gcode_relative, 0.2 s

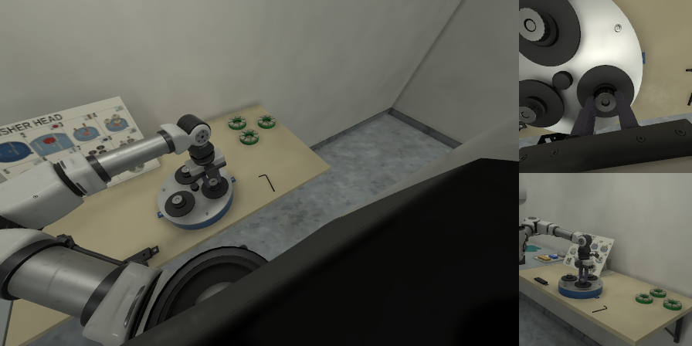R 626 -55 99, 0 0 -100, 11 -99 0, 30. Base. Camera 236 -35 603, 54 -29 -79, -47 -88 0

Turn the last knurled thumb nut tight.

G91 G1 X0.2 Y-0.4 Z-0.2 A0.0 B-0.1 C-23.6 S0.5
